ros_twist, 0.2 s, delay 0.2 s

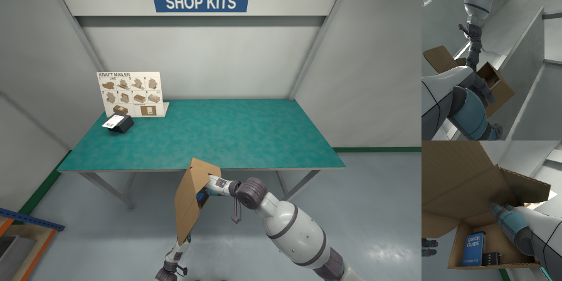R 463 8 781, 16 23 -96, 53 80 28, 35, tips 72 128 92, 38 177 119, 6 190 125. L 372 145 583, 99 5 -13, -14 52 -84, 46, tips 22 -25 153, 30 -91 155, 6 -91 155. Base. Head 0 48. Camera 187 1 1457, 67 0 -74, 0 -100 0

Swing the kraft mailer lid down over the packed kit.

right_twist: {linear: {x: 0.000, y: 0.000, z: 0.000}, angular: {x: 0.00, y: 0.00, z: 0.00}}
right_gripper: {position: 0.036}
right_thumb: {thumb_x: 0.000, thumb_y: 0.000, thumb_z: 0.000}
right_index: {index_x: -0.001, index_y: 0.006, index_z: -0.011}
right_middle: {middle_x: 0.001, middle_y: -0.006, middle_z: 0.007}
left_twist: {linear: {x: 0.062, y: -0.098, z: 0.177}, angular: {x: 0.08, y: 0.04, z: 0.33}}
left_gripper: {position: 0.046}
left_thumb: {thumb_x: 0.000, thumb_y: 0.000, thumb_z: 0.000}
left_index: {index_x: 0.000, index_y: 0.000, index_z: 0.000}
left_middle: {middle_x: 0.000, middle_y: 0.000, middle_z: 0.000}
cmd_vel: {linear: {x: 0.000, y: 0.000}, angular: {z: 0.00}}
head: {pan: 0.00, tilt: 0.00}
